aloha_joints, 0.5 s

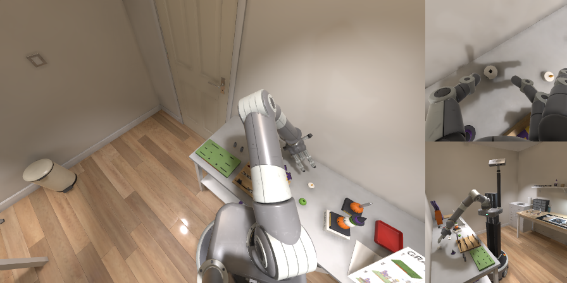R joints -25 65 -45 104 49 10 107, 646 -239 125, 26 -52 -82, -89 -45 0, 66, tips 0 -46 176, 30 124 157, 0 43 178, -30 122 159. Torso joints 903. Base. Camera 10 173 962, 56 14 -81, 25 -97 0
[-0.433, 1.132, -0.780, 1.819, 0.854, 0.171, 1.871, 0.43, 0.000, -0.046, 0.176, 0.030, 0.124, 0.157, 0.000, 0.043, 0.178, -0.030, 0.122, 0.159, 0.903, 0.000, 0.000, 0.000]

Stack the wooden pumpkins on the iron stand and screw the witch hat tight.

[-0.664, 1.489, -1.065, 1.667, 0.689, 0.482, 2.332, 0.44, 0.000, -0.046, 0.176, 0.030, 0.125, 0.157, 0.000, 0.044, 0.178, -0.030, 0.125, 0.156, 0.902, 0.000, 0.000, -0.001]
